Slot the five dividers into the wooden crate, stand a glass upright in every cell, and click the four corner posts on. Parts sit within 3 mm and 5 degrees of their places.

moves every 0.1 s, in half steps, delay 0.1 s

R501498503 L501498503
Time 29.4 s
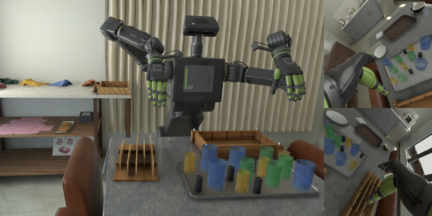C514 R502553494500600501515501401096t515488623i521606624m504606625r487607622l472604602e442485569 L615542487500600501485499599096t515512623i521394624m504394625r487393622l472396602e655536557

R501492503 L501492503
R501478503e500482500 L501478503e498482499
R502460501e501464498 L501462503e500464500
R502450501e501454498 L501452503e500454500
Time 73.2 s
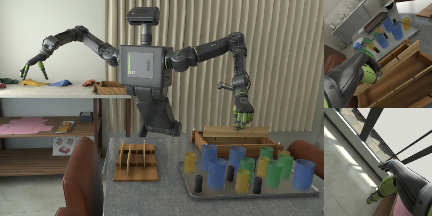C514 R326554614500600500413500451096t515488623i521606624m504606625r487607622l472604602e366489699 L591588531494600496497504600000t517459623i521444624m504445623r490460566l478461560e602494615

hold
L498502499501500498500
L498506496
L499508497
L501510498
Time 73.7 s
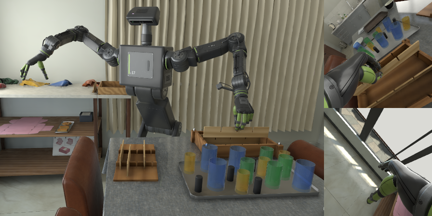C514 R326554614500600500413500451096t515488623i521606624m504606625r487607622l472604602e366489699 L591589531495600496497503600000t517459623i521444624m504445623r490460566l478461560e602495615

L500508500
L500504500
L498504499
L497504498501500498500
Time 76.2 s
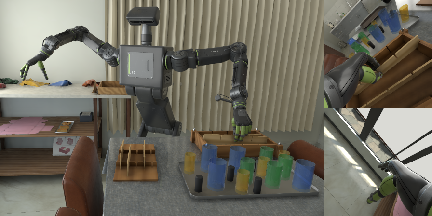C514 R326554614500600500413500451096t515488623i521606624m504606625r487607622l472604602e366489699 L591603531496600497497503600000t516459623i521444624m504446623r490460566l478461560e606507613

L499504497t500501500i500501500m500501500
Lt500502500i500498500m500498500
Lt500504500i500496500m500496500
hold
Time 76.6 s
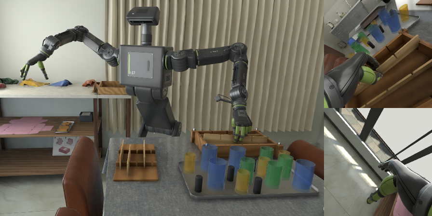C514 R326554614500600500413500451096t515488623i521606624m504606625r487607622l472604602e366489699 L591603531496600497497503600003t516462623i521443624m504444622r490460566l478461560e606508613

Li500499500m500499500
L500498500t500504501i501499501m501498502
Lt500504501i501498501m501497502
Lt499504501i502497501m502496502
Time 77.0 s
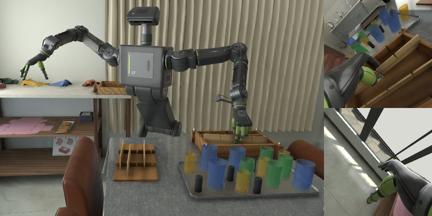C514 R326554614500600500413500451096t515488623i521606624m504606625r487607622l472604602e366489699 L591603531496600497497503600011t516466624i522440625m505441624r490460566l478461560e606508613

L498494499m501497501
L498484499t500502500
L498470499t500501500
L498462499t500501500m500499500
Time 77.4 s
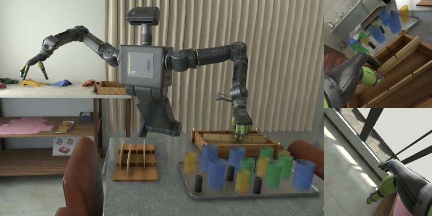C514 R326554614500600500413500451096t515488623i521606624m504606625r487607622l472604602e366489699 L591601531496600497497503600017t515469624i524437625m506438625r490460566l478461560e605506613

L498460499
L498470499
L498484499
hold
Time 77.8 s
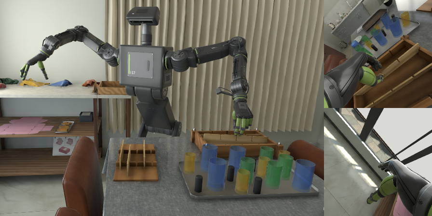C514 R326554614500600500413500451096t515488623i521606624m504606625r487607622l472604602e366489699 L591594531496600497497503600018t515470624i524437625m506437625r490460566l478461560e604500614

hold
hold
hold
L489484498501504498500t500495500i500505500m500504500
L476472497501508498500
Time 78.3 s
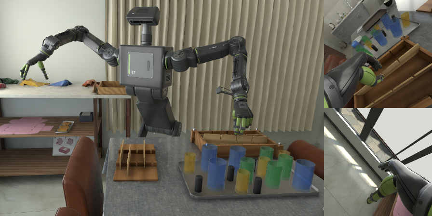C514 R326554614500600500413500451096t515488623i521606624m504606625r487607622l472604602e366489699 L591593531496600497498503600017t515469624i524437625m506437625r490460566l478461560e604499614

L457472494502508497500t500495500i500505500m500504500
L435478490502508497500t500495500i500505500m500504500
L416486487504508498500t500496500i500505500m500504500
L406496487504508498500t500495500i500506500m500504500
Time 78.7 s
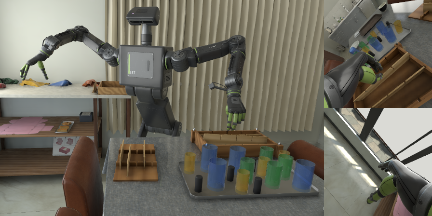C514 R326554614500600500413500451096t515488623i521606624m504606625r487607622l472604602e366489699 L580588530498600499504501600004t515463625i524444626m506443625r490460566l478461560e603498614

L410502488502508497500t500495500m500504500
L423506486501508498500m500504500
L444512490501506498500t500498499i500502499m501500500
L466514495501504498500t500493498i499504499m500502499r500500499l501500499
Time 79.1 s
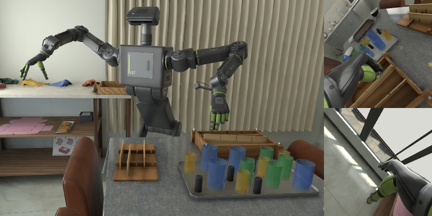C514 R326554614500600500413500451096t515488623i521606624m504606625r487607622l472604602e366489699 L562589527500600501510499600000t515458625i524448626m506447625r490460566l478461560e605505607

L482510498t501491497i498505498m500503498r500500497l501500497
Lt500495498i499503498m500502499
L498500499t501497499i499503499m500501500r500500497l500500497
L498500499r500500497
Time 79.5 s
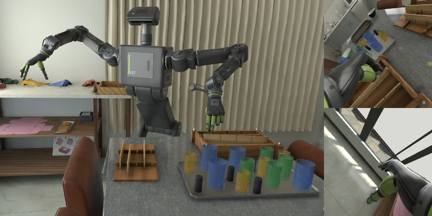C514 R326554614500600500413500451096t515488623i521606624m504606625r487607622l472604602e366489699 L559591527501600501511499599000t515457624i524449625m506448625r490460563l479461557e605508603

Lr500499498l500499498
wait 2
L500502500
L500506500
L500510500
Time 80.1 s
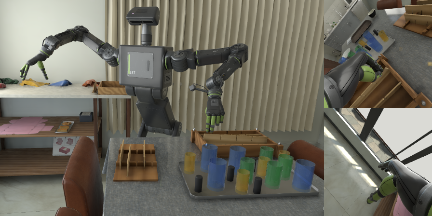C514 R326554614500600500413500451096t515488623i521606624m504606625r487607622l472604602e366489699 L559591527501600501511499599000t515457624i524449626m506448625r490459561l479460555e605508603

L499512497
L499512497
L500510500
L500510500
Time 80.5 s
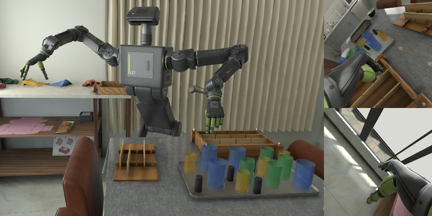C514 R326554614500600500413500451096t515488623i521606624m504606625r487607622l472604602e366489699 L558594527501600501511499599000t515457624i524449626m506448625r490459561l479460555e604509602

L500510500
L500510500
L500510500
L498512499
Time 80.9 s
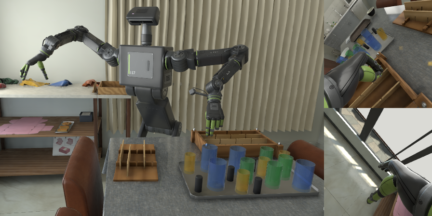C514 R326554614500600500413500451096t515488623i521606624m504606625r487607622l472604602e366489699 L559596527501600501511499599000t515457624i524449626m506448625r490459561l479460555e604510601

L498512499
L499510497
L501510498
L500510500
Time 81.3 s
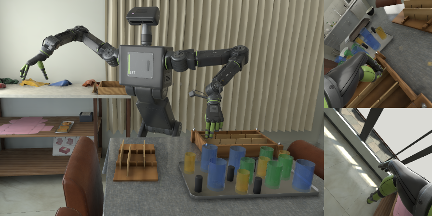C514 R326554614500600500413500451096t515488623i521606624m504606625r487607622l472604602e366489699 L558599527500600501511499599000t515457624i524449626m506448625r490459561l479460555e604511600

L500504500500500500500
L502500501
L502494501
L500490500
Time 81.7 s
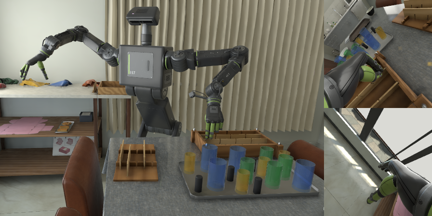C514 R326554614500600500413500451096t515488623i521606624m504606625r487607622l472604602e366489699 L559599527500600501511499599000t515458624i523449626m506448625r490459561l479460555e604511600

L498488499
L500488500
L500486500
L498486499
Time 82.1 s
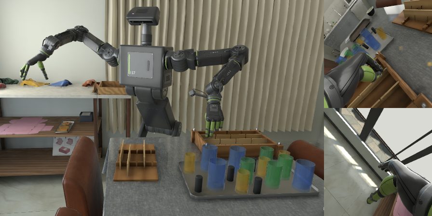C514 R326554614500600500413500451096t515488623i521606624m504606625r487607622l472604602e366489699 L559597527500600501511499599000t515458624i523450626m506448625r490459561l479460555e604510601

L498492499
hold
L501498498
hold
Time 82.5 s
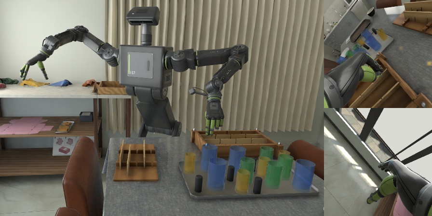C514 R326554614500600500413500451096t515488623i521606624m504606625r487607622l472604602e366489699 L558595527500600501511499599000t515458624i523450626m506448625r490459561l479460555e604510602

hold
L489496495500512500500t501497499i500501499m500500499l500500501
L474488488500534500500t500502500i501494501m500497500r500500502l500500502
L455486481500546500500t500506500i501493500m500495500r500499504
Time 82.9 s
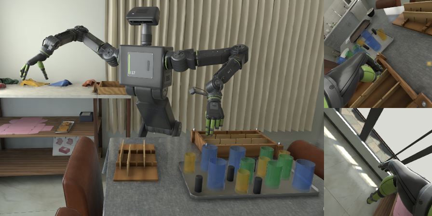C514 R326554614500600500413500451096t515488623i521606624m504606625r487607622l472604602e366489699 L558595527500600501514499599000t515457624i524449626m506447625r490459561l479460555e604509601

L437488472500550500500t500508501i500491501m500495501l500500502
L419492463500550500500t500506500i499496499r500500502l500500502
L403494455500550500500m500498500r500501501
L391498451500550500500r500501501
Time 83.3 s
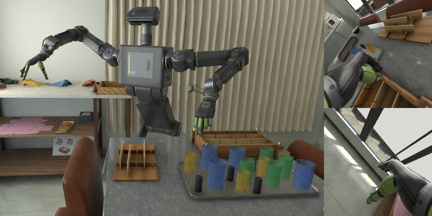C514 R326554614500600500413500451096t515488623i521606624m504606625r487607622l472604602e366489699 L545592521501600501548499588008t515464625i524441626m506442625r490459564l478460558e603514593

L383498449500552500500r500501501l500501501
L380498447500552500500e439584406
L380500447497550501500e425570406
L386502448497550501500l501500501
